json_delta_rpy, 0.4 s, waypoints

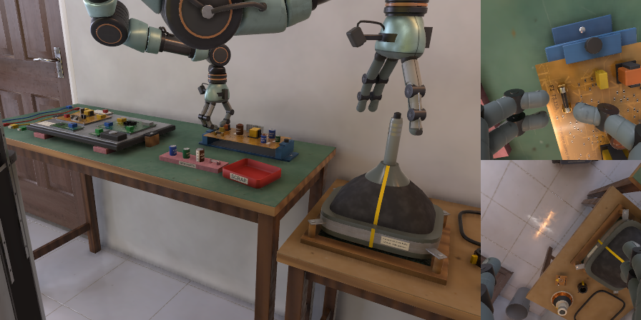R 603 -145 270, 0 0 -100, 0 100 0, 126, tips 0 -75 146, 12 74 147, -12 74 147. L 396 503 72, 0 0 -100, 81 59 0, 22, tips 0 20 129, 12 -19 131, -12 -19 131. Base. Camera 264 -701 408, 16 92 -35, 99 -16 2

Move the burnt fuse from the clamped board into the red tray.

{"right": {"position": {"x": 0.0, "y": 0.1, "z": 0.0}}, "left": {"position": {"x": -0.2, "y": 0.1, "z": -26.3}, "rotation": {"roll": -0.1, "pitch": 0.0, "yaw": -0.2}, "thumb": {"thumb_x": 0.0, "thumb_y": -0.1, "thumb_z": 0.0}, "index": {"index_x": 0.0, "index_y": -0.3, "index_z": 0.1}, "middle": {"middle_x": 0.0, "middle_y": -1.0, "middle_z": 0.2}}, "base": {"forward": 0.1, "left": 0.2, "turn_left": 0.0}}
